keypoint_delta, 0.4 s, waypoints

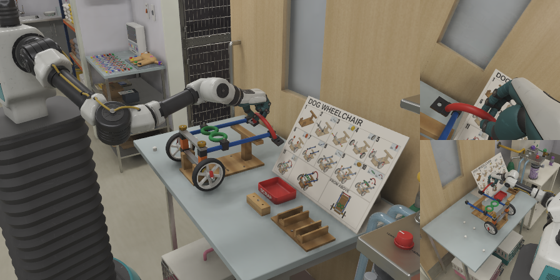R 143 496 1256, 33 90 28, 82 -42 39, 8, tips 15 34 124, 23 58 125, 6 58 126, -10 42 56, -22 42 51. Base. Camera 734, -2 42 91, 100 5 0

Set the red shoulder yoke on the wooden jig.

R513462549489504485476515480t502521492i498490496m499490495r500500501l501499501 B500500500
